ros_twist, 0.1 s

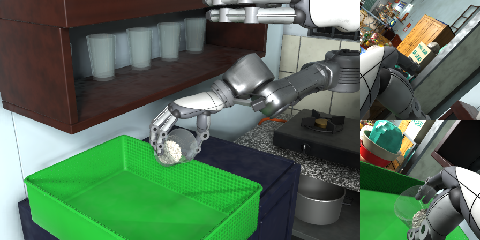R 654 389 167, 20 30 -93, 57 74 36, 56, tips 12 13 134, 25 85 135, 7 87 135, -11 85 131. L 442 524 504, 99 -2 -14, -4 -99 -13, 104, tips 9 10 133, 25 -112 135, 7 -113 135, -11 -113 131. Camera 202 975 539, 56 -74 -38, -80 -60 0

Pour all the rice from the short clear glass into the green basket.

right_twist: {linear: {x: 0.010, y: 0.030, z: -0.028}, angular: {x: -0.20, y: -0.57, z: 0.30}}
right_gripper: {position: 0.042}
right_thumb: {thumb_x: 0.000, thumb_y: 0.000, thumb_z: 0.000}
right_index: {index_x: 0.000, index_y: 0.000, index_z: 0.000}
right_middle: {middle_x: 0.000, middle_y: 0.000, middle_z: 0.000}
right_ring: {ring_x: 0.000, ring_y: 0.000, ring_z: 0.000}
left_twist: {linear: {x: 0.000, y: 0.000, z: 0.000}, angular: {x: 0.00, y: 0.00, z: 0.00}}
left_gripper: {position: 0.104}
left_thumb: {thumb_x: 0.000, thumb_y: 0.000, thumb_z: 0.000}
left_index: {index_x: 0.000, index_y: 0.000, index_z: 0.000}
left_middle: {middle_x: 0.000, middle_y: 0.000, middle_z: 0.000}
left_ring: {ring_x: 0.000, ring_y: 0.000, ring_z: 0.000}
